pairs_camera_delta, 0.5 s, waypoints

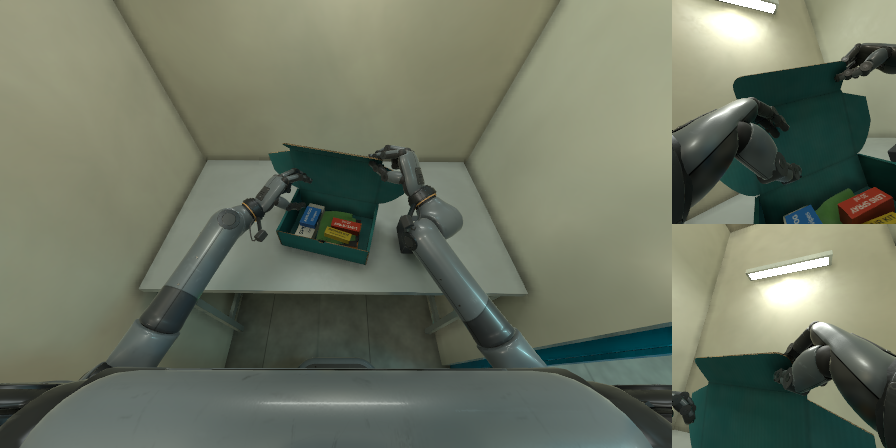R 99 -162 569, -73 -35 60, 14 -92 -37, 0, tips 18 39 123, 24 53 126, 6 50 125, -14 43 57. L -96 -92 658, 70 -2 71, -22 95 23, 57, tips 17 -11 124, 27 -84 125, 6 -84 125, -13 -40 66. Base. Head 0 54. Camera 678, 0 -58 -81

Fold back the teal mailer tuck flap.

R: position x=+1 y=+5 z=+12 rotation rx=+0.8 ry=+1.1 rz=-0.4 grip=+1 thumb thumb_x=+2 thumb_y=+27 thumb_z=-13 index index_x=-2 index_y=-21 index_z=-9 middle middle_x=+0 middle_y=-14 middle_z=-8 ring ring_x=+0 ring_y=+0 ring_z=+0 | L: position x=-80 y=-24 z=-3 rotation rx=-17.0 ry=+1.8 rz=+0.2 grip=-7 thumb thumb_x=+0 thumb_y=-3 thumb_z=+0 index index_x=+0 index_y=+4 index_z=-1 middle middle_x=+0 middle_y=+5 middle_z=+0 ring ring_x=+0 ring_y=+0 ring_z=+0 | base forward=+0 left=+0 turn_left=+0.0
